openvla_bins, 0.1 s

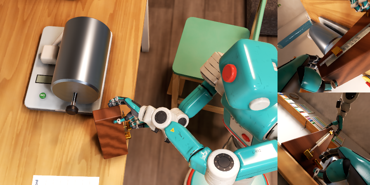R -19 107 1508, -94 31 11, -24 -43 -87, 19, tips 10 16 82, 16 46 83, 4 45 83, -6 27 44, -14 26 39. L -71 61 1336, -91 36 23, 22 85 -48, 40, tips 10 -6 82, 14 -57 83, 3 -55 83, -8 -55 80, -19 -55 72. Camera 2155, -4 -48 -87

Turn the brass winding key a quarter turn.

127 129 128 128 128 128 79 128 128 128 128 128 128 128 128 128 128 128 128 128 128 128 128 128 128 128 128 128 146 128 126 128 128 128 128 128 127 128 128 129 128 128 130 128
